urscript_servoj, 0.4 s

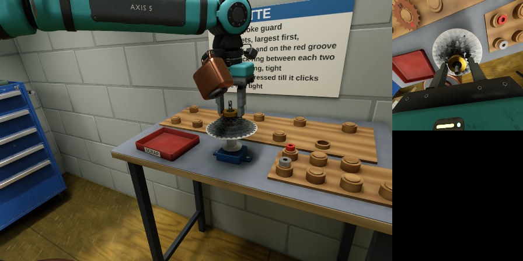R joints 0 9 89 0 82 149, 750 -1 146, 0 0 -100, 51 -86 0, 49. Base. Camera 474 -503 351, 30 86 -41, 93 -37 -10
servoj([0.0026, 0.1549, 1.5487, 0.0040, 1.4346, 2.6054])
rq_move(141)
set_base([0.000, 0.000, 0.0000])

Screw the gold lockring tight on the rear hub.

servoj([-0.0008, 0.1538, 1.5486, -0.0025, 1.4323, 1.6388])
set_base([0.000, 0.000, 0.0002])
